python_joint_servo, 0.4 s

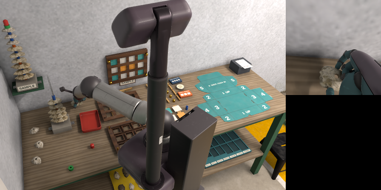R joints -17 83 -29 54 7 12 66, 795 23 33, 22 22 -95, 71 -70 0, 29, tips 16 17 108, 16 77 109, 6 45 65, -10 41 58, -22 41 52. Torso joints 811. Base. Camera -425 540 1152, 57 -52 -64, -67 -74 1
arm.servo_j([-0.303, 1.450, -0.499, 0.940, 0.123, 0.209, 1.152])
arm.gripper.move(0.029)
arm.move_thumb(0.016, 0.017, 0.108)
arm.move_index(0.016, 0.077, 0.109)
arm.move_middle(0.006, 0.045, 0.065)
arm.move_ring(-0.010, 0.041, 0.058)
arm.move_little(-0.022, 0.041, 0.052)
torso.move(0.811)
base.move(0.000, 0.000, 0.000)

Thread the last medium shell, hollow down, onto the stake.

arm.servo_j([-0.270, 1.124, -0.387, 1.169, 0.033, 0.231, 1.020])
arm.gripper.move(0.014)
arm.move_thumb(0.016, 0.028, 0.105)
arm.move_index(0.017, 0.067, 0.106)
arm.move_middle(0.006, 0.045, 0.063)
arm.move_ring(-0.010, 0.042, 0.056)
arm.move_little(-0.022, 0.042, 0.052)
torso.move(0.809)
